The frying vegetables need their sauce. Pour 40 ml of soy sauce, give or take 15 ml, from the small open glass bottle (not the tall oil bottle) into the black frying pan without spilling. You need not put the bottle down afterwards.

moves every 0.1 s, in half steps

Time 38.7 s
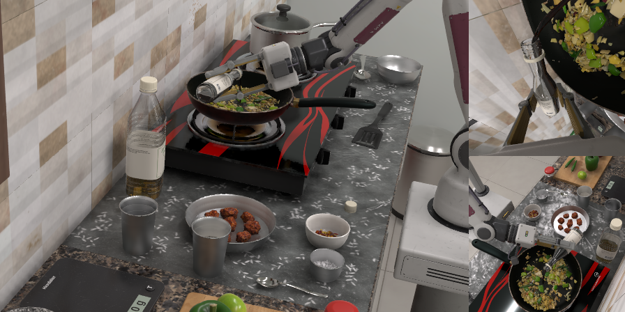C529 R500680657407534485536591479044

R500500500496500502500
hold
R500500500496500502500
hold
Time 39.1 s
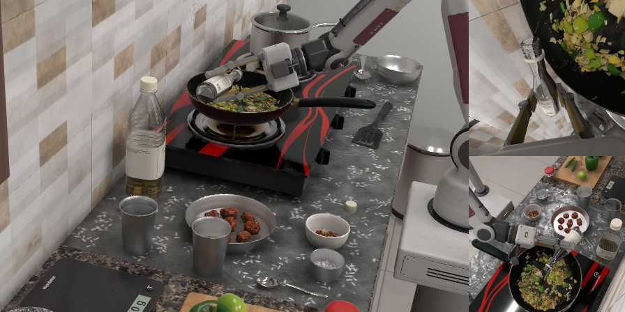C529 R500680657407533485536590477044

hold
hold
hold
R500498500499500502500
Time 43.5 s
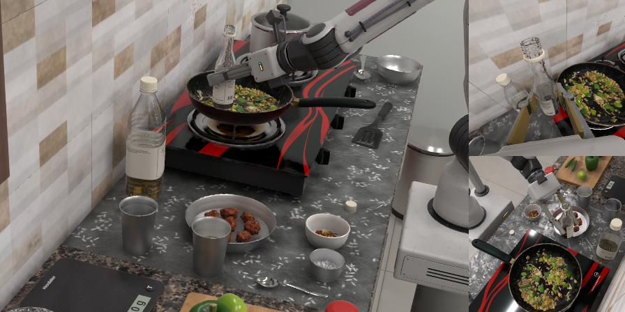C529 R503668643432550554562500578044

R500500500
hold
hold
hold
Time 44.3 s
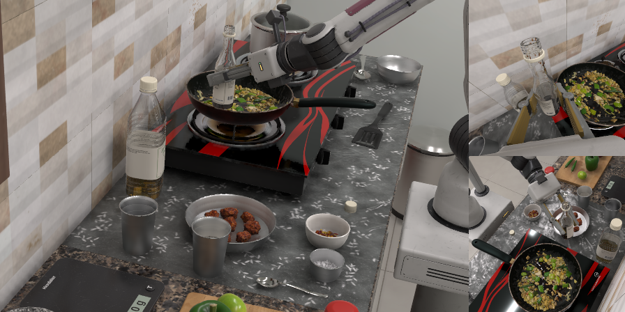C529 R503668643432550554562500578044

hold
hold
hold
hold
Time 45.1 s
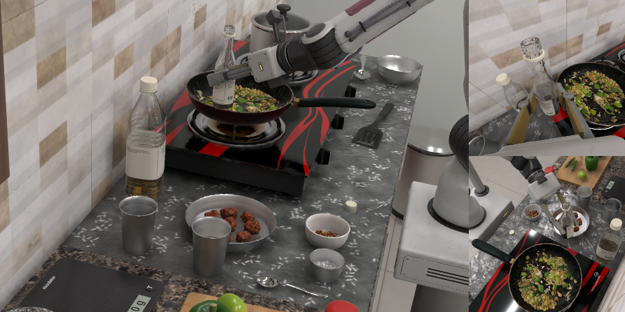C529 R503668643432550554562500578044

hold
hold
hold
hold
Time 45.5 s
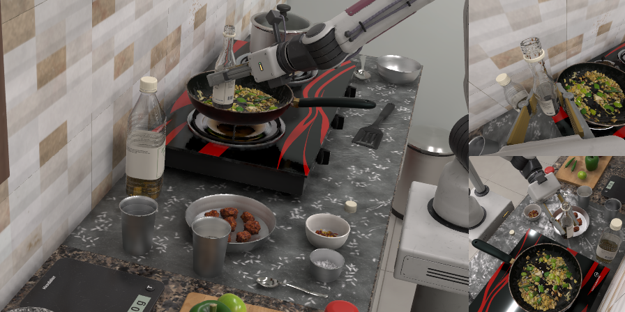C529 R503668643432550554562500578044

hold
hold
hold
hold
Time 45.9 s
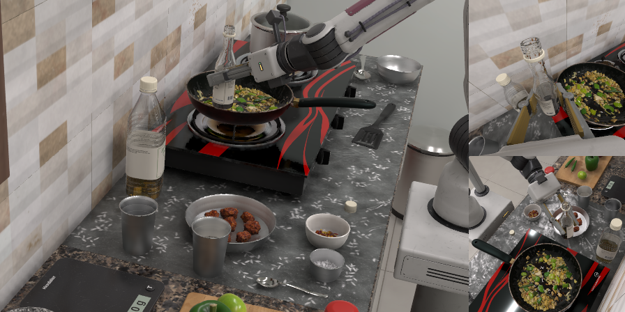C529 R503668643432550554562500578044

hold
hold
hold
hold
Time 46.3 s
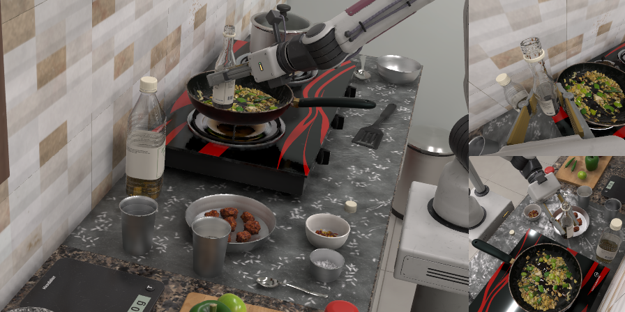C529 R503668643432550554562500578044

hold
hold
hold
hold
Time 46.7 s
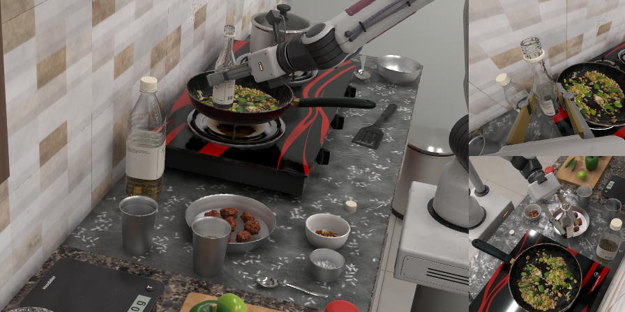C529 R503668643432550554562500578044

hold
hold
hold
hold
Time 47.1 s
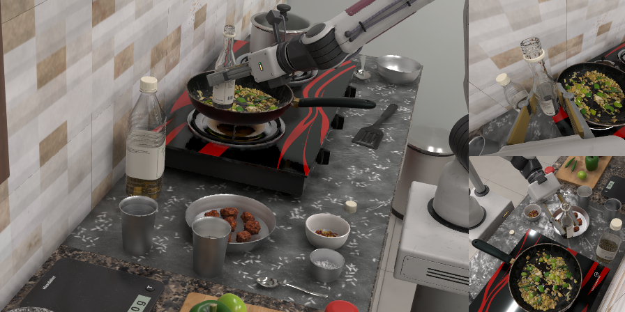C529 R503668643432550554562500578044

hold
hold
hold
hold
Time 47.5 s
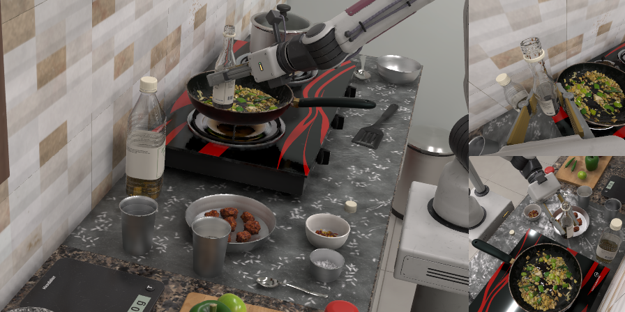C529 R503668643432550554562500578044

hold
hold
hold
hold
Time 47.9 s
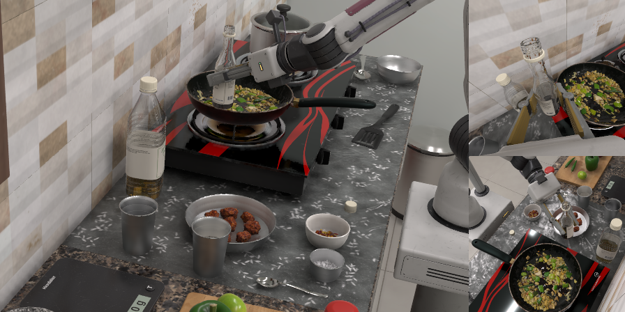C529 R503668643432550554562500578044

hold
hold
hold
hold
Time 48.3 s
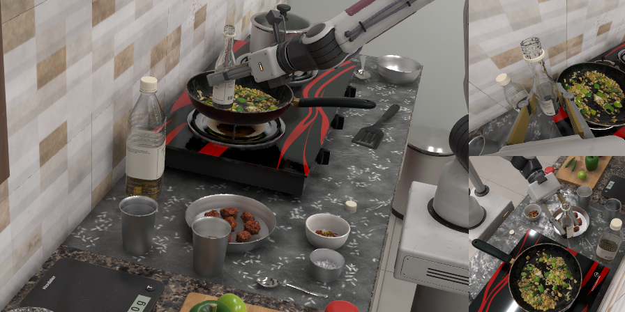C529 R503668643432550554562500578044

hold
hold
hold
hold
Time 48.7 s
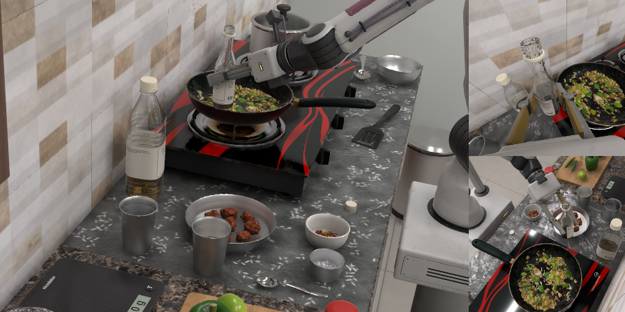C529 R503668643432550554562500578044

hold
hold
hold
hold
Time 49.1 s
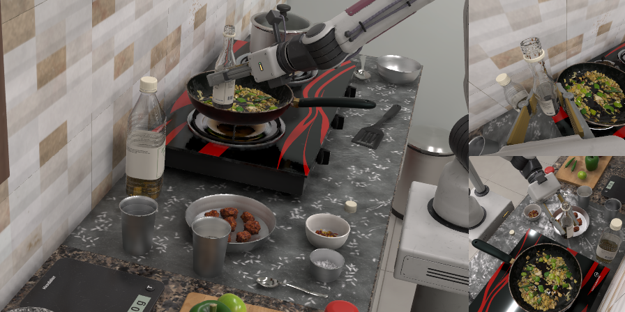C529 R503668643432550554562500578044

hold
hold
hold
hold
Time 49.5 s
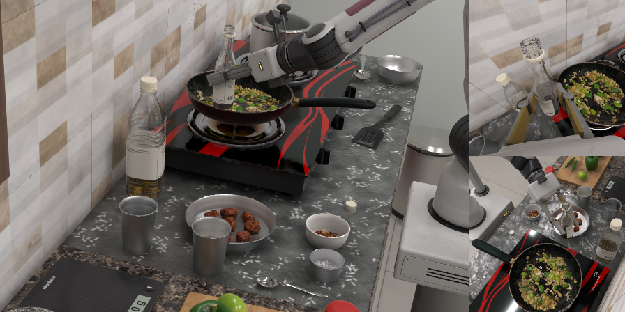C529 R503668643432550554562500578044

hold
hold
hold
hold
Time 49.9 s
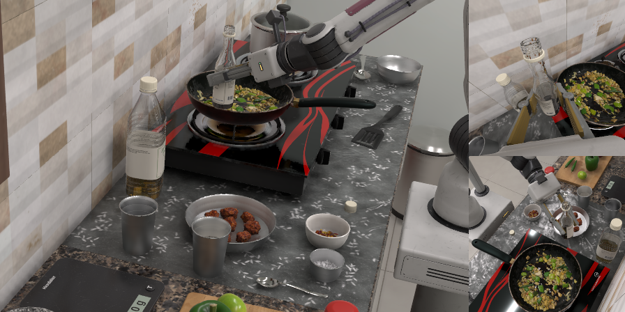C529 R503668643432550554562500578044

hold
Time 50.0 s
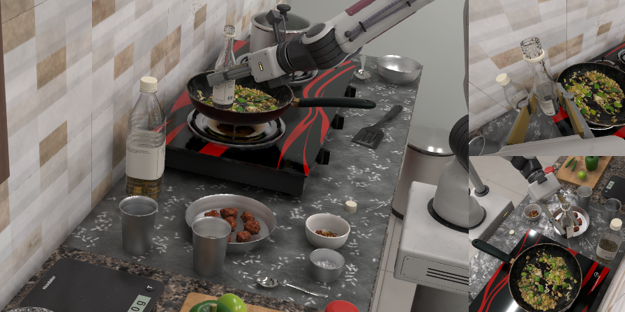C529 R503668643432550554562500578044

hold
hold
hold
hold
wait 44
done
